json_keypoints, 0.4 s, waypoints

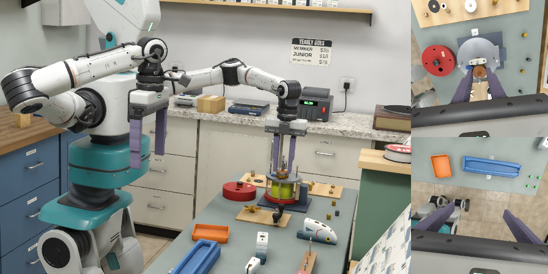R 320 -340 271, 0 0 -100, 0 -100 0, 128. L 550 217 128, 0 0 -100, 100 3 0, 35. Base. Camera 877 -1585 654, -31 92 -23, 94 33 5
{"right": {"points": [319.8, -339.4, 391.3, 320.1, -265.8, 271.0, 319.9, -413.8, 271.5]}, "left": {"points": [550.1, 217.1, 248.0, 577.8, 217.7, 128.1, 522.8, 216.2, 128.0]}, "base": [0.0, 0.0, 0.000]}

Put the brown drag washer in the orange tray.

{"left": {"points": [550.1, 217.2, 253.9, 577.2, 217.7, 134.0, 523.3, 216.3, 133.9]}}
